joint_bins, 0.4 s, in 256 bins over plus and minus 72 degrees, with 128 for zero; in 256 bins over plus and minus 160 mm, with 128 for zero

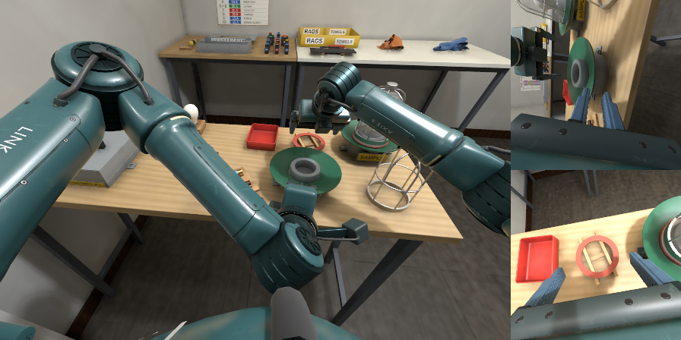R joints 76 18 -67 75 -134 80 46, 659 -83 81, 57 4 -82, 8 -100 1, 110. L joints 101 4 -113 127 -148 95 33, 406 -38 67, 85 -14 -51, -50 8 -86, 22. Torso joints 332. Base. Head 7 42. Camera 113 11 406, 74 10 -67, 13 -99 0

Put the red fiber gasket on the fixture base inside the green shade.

127 127 128 125 128 126 127 255 135 152 138 137 141 120 131 50 127 128 128 128 128 128
